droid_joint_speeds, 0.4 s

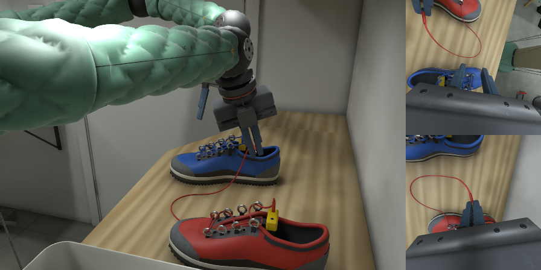R joints 100 25 -99 93 87 -70 -32, 864 45 166, 27 16 -95, 94 17 29, 4. L joints 109 46 -109 101 -55 72 -47, 756 160 189, -19 -39 -90, -98 10 17, 36. Torso joints 555. Base. Camera 862 -610 467, -15 91 -38, 99 15 -1

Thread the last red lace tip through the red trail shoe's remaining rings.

[0.14, 0.37, -0.09, 0.64, -0.57, 0.04, 1.04, 1.00, -0.07, -0.52, 0.05, -0.62, 0.42, 0.41, 0.17, 0.67, -0.001, 0.000, 0.000, 0.002]
